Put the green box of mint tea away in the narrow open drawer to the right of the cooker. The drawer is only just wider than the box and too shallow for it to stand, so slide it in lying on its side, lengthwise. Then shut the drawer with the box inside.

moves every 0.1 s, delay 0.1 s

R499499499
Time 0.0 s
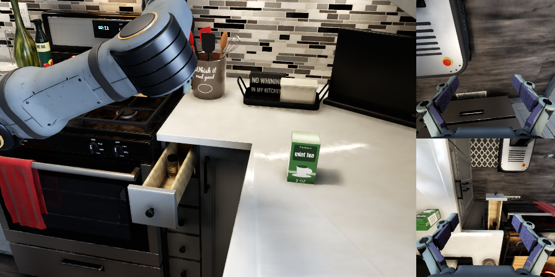C529 R474577448500600500402500520106e484534369 L297769418495599511403492522106e301635389

R500499499
R504499502501501499500
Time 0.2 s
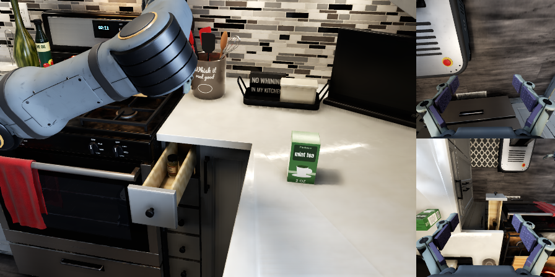C529 R474577448500600500402500520106e484533369 L297769418495599511403492522106e301635389

R510499506504503497500
R518499510506506496500 L499499499
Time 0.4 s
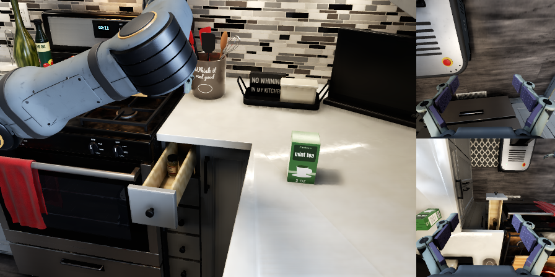C529 R475577449500600501402500521106e484533369 L297769418495599511403492522106e301635389

R527499515509508494500
R536499519511511493500
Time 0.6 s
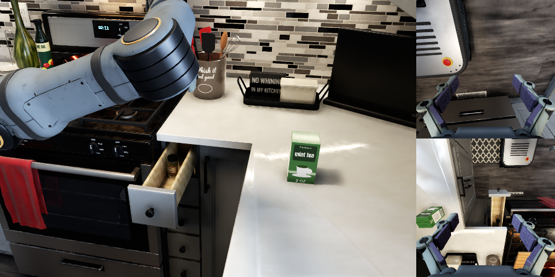C529 R478577451503600505403502525106e485535369 L297769418495599511403492522106e301635389

R544498522513514491500
R552498525515517490500 L500500500
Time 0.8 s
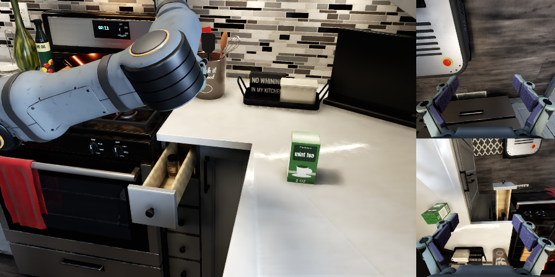C529 R485577455508599511405504531106e486539370 L297769418495599511403492522106e301635389

R559499525516520488500
R565500525517523488500
